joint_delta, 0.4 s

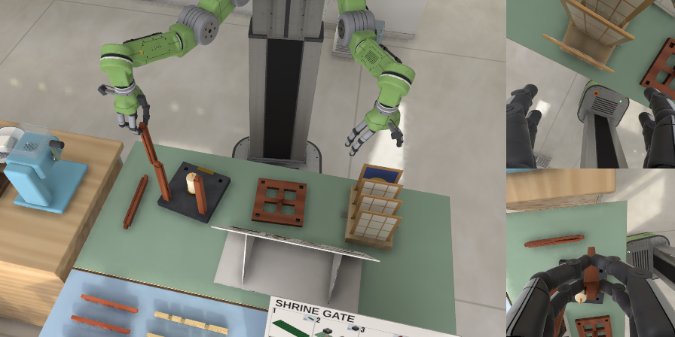R joints 33 -15 76 48 126 139 -75, 435 -429 1025, 0 0 -100, -98 20 0, 0, tips 18 -5 146, 18 8 146, -18 17 147, -18 -15 147. L joints 15 -35 82 61 128 138 -138, 426 286 1010, 0 0 -100, 32 -95 0, 126, tips 18 74 147, 18 -74 147, -18 -74 147, -18 74 147. Torso joints 841. Base. Camera 1305 2 2031, -59 -5 -80, -9 100 0

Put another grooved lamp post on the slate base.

R422383512615490515615500t500503500i500496499m500494498r500506498 L500501500500500500500500 B500500500
